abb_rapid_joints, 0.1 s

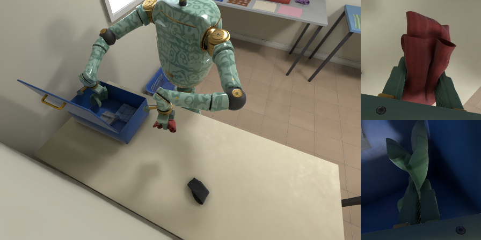R joints 74 27 -88 61 99 -112 56, 544 -297 135, -8 -37 -92, 32 -89 33, 3. L joints 77 56 -81 111 114 -107 32, 427 264 233, 0 0 -100, -84 -55 0, 33. Torso joints 409. Base. Camera 714 635 960, -41 -38 -83, -70 71 1
T_ROB_R: MoveAbsJ [73.5,26.7,-87.9,60.9,98.9,-112.2,56.3], vmax, fine, tool0;
T_ROB_R: g_MoveTo 3.2;
T_ROB_L: MoveAbsJ [77.1,55.6,-81.3,110.9,113.5,-107.1,31.9], vmax, fine, tool0;
T_ROB_L: g_MoveTo 33.5;
Set_torso [409.1];
Set_base [0.0,0.0,0.0];

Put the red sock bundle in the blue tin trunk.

T_ROB_R: MoveAbsJ [72.5,26.3,-88.0,59.9,96.9,-110.4,55.5], vmax, fine, tool0;
T_ROB_R: g_MoveTo 0.2;
T_ROB_L: g_MoveTo 33.3;
Set_base [-0.1,-0.1,0.0];
